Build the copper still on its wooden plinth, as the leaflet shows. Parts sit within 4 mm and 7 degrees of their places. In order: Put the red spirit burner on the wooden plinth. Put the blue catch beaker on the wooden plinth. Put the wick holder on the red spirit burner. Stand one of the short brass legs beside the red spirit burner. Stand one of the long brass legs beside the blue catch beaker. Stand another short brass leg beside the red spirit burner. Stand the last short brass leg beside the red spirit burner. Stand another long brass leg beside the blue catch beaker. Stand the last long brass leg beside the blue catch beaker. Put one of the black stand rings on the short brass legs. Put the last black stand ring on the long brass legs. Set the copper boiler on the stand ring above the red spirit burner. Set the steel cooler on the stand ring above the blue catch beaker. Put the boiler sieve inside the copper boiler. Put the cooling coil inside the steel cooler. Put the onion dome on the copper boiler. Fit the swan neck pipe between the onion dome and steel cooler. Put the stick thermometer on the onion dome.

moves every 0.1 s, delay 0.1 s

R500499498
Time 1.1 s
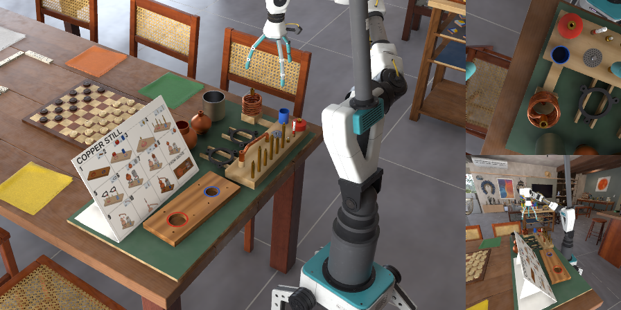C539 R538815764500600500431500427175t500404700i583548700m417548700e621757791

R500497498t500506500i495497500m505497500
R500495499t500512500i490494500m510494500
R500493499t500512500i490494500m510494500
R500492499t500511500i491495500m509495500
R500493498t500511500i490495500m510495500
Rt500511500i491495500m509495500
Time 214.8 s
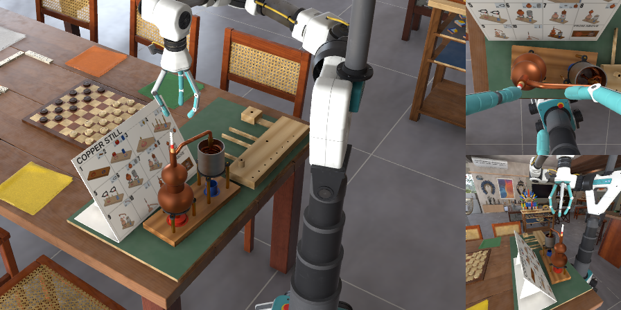C539 R462768632500600500590500544060t500464699i531518700m468518700e506711706

hold
hold
hold
hold
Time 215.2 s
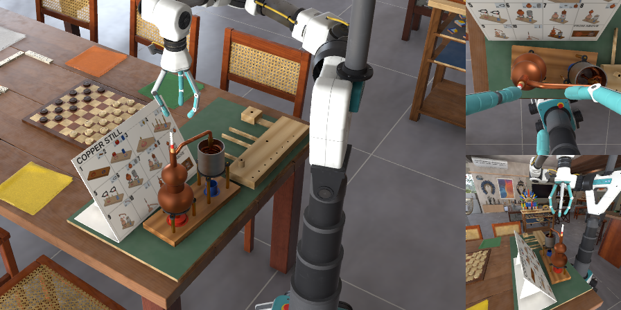C539 R462768632500600500590500543060t500464699i531518700m468518700e506711706

hold
hold
R501499498
done
